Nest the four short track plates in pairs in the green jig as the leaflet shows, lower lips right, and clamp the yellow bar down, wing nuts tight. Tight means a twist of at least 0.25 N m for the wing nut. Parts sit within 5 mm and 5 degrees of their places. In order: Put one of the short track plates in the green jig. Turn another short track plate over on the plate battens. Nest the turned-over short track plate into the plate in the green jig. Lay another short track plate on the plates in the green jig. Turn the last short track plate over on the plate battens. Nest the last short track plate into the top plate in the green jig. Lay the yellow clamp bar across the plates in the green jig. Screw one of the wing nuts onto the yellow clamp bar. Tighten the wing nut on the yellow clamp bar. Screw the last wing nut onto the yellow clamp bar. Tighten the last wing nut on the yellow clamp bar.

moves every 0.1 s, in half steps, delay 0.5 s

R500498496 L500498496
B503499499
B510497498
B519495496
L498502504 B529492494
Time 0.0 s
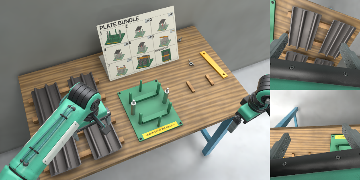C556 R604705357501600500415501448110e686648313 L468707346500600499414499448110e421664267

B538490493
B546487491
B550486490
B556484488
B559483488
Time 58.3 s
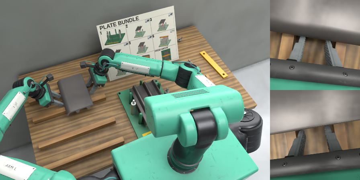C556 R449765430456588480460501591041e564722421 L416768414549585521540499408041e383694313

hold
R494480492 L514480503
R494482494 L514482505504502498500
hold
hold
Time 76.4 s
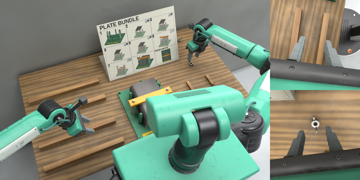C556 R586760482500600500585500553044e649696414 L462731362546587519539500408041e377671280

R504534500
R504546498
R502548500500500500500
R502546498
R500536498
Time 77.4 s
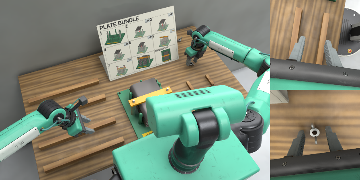C556 R587772482500600500585500553044e648700414 L462731362546587519539500408041e377671280

R500498498500500500460
R500498498500500500460
R500498498500500500460
R500498498500500500477
R500496498
R500478498
R498456494500498500500
R489432482500492500500
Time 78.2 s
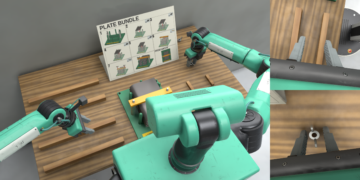C556 R587774482500600500585500553023e647701414 L462731362546587519539500408041e377671280

R478416467500482500500
R466412448500456500500
R457418432500428500500
R453434426500412500500
R453450428500408500500
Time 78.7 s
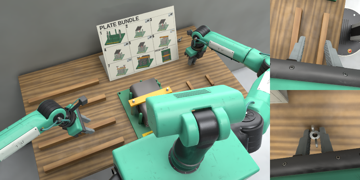C556 R587772482500600500585500553020e648699414 L462731362546587519539500408041e377671280

R455460430500408500500e496484506
R457468432498410500500
R457472432498408502500
R455478432498408502500
R455480430500410500500
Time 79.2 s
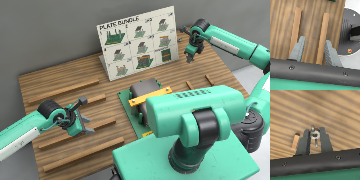C556 R579751471500600500558500581020e652693412 L462731362546587519539500408041e377671280

R453480428500408500500
R451480424500410500500
R446480418500412502500
R444478414500422502500e461498526
R448478418498436500500e457498528
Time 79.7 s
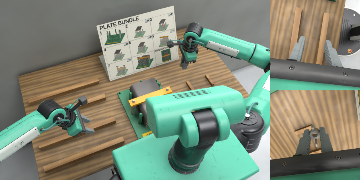C556 R566742451500600500471500596020e651691414 L462731362546587519539500408041e377672280

R459484436498464500500e459500524
R472490455
R487494477
R498496492500500500500
hold
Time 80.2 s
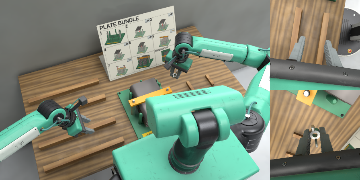C556 R553738434500600500414500551020e643691419 L462731362546587519539500408041e377672280

hold
hold
hold
R502500498
hold
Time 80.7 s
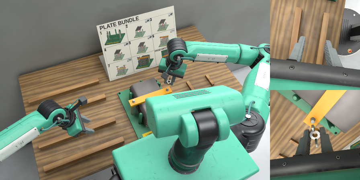C556 R545735422500600500405500531020e637691422 L462731362546587519539500408041e377672280

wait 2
R500504490
R499510482
R497514478
R497512482
R499510488
R502510494
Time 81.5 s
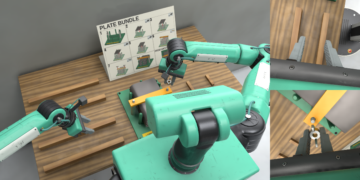C556 R545735422500600500405500531020e637691422 L462731362546587520539500408041e377672280

R502512498
R500512498
R500514498
R500514498500504500500
R502510498500520500500
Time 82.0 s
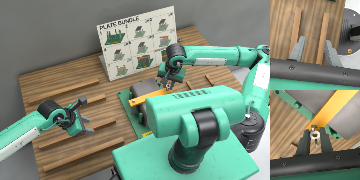C556 R544738418500600500405500531020e636693422 L462731362546587520539500408041e377672280

R502506498500542500500
R502506498500576500500
R502506498500604500500
R502506500498616498500
R502504500498614498500e498506500
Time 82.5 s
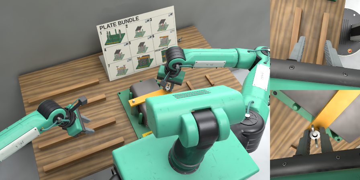C556 R544742418500600500406500533020e637695422 L462731362546587519539500408041e377672280

R502498500500574500500
R502490500
R502488498
hold
hold
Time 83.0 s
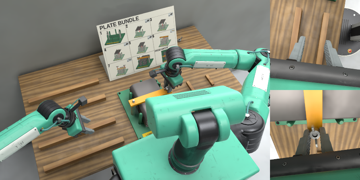C556 R544742418500600499458501591020e637697422 L462731362546587520539500408041e377672280

R502488498500502500526
hold
hold
hold
hold
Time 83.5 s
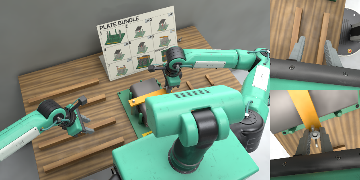C556 R544742418500600500479500598020e637696421 L462731362546587519539500408041e377672280

R502498492
R509496484500498498500
R531496483500490500500
R549498484500482500500
R545498470500480500500
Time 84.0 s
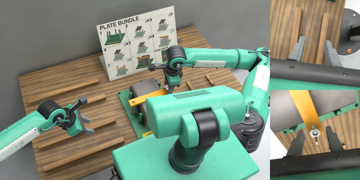C556 R544741418500600500480500598046e637696422 L462731362546587520539500408041e377672280

R524500455500478500500
R492500452500478500500
R466500459500478500500
R449498482500478500500
R450498508500478500500
